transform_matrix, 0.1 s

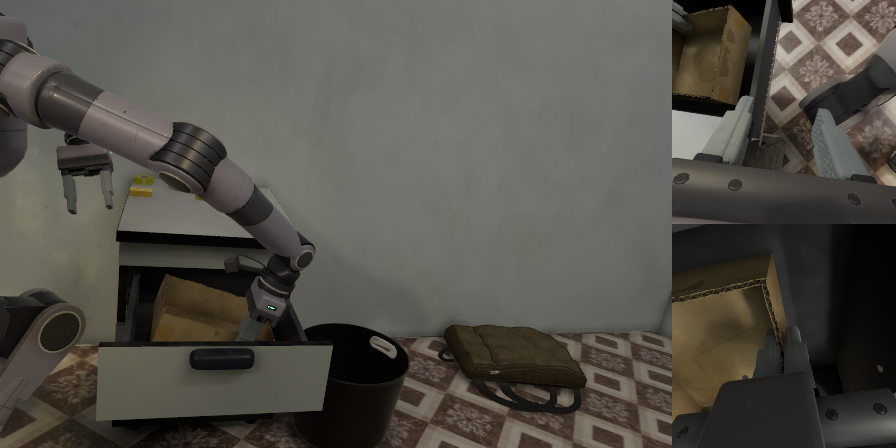R 306 -534 402, -25 28 -93, -72 -70 -1, 7. L 247 -178 594, -27 -53 -80, -69 69 -23, 57. Camera -442 -1062 919, 86 43 -27, 48 -87 15
right matrix: 0.650 -0.717 -0.252 0.306 -0.662 -0.697 0.276 -0.534 -0.373 -0.012 -0.928 0.402; gripper: 0.007
left matrix: -0.675 -0.688 -0.267 0.247 -0.491 0.689 -0.534 -0.178 0.551 -0.229 -0.802 0.594; gripper: 0.057

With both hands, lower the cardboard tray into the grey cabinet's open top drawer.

right matrix: 0.678 -0.715 -0.169 0.304 -0.690 -0.699 0.189 -0.532 -0.253 -0.012 -0.967 0.393; gripper: 0.004
left matrix: -0.674 -0.688 -0.268 0.247 -0.491 0.689 -0.533 -0.178 0.551 -0.228 -0.803 0.593
